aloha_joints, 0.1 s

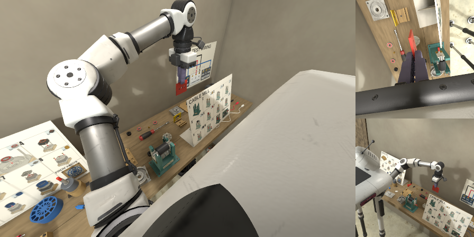R joints 4 119 80 77 63 105 2, 596 -398 362, 1 -1 -100, -100 -1 -1, 4. Torso joints 662. Base. Camera 232 -54 608, 54 -48 -69, -66 -75 0
[0.069, 2.084, 1.389, 1.345, 1.105, 1.832, 0.041, 0.03, 0.662, 0.000, 0.000, 0.000]

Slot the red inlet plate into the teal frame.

[-0.055, 2.109, 1.282, 1.483, 1.042, 1.862, -0.022, 0.00, 0.662, 0.000, 0.000, 0.000]
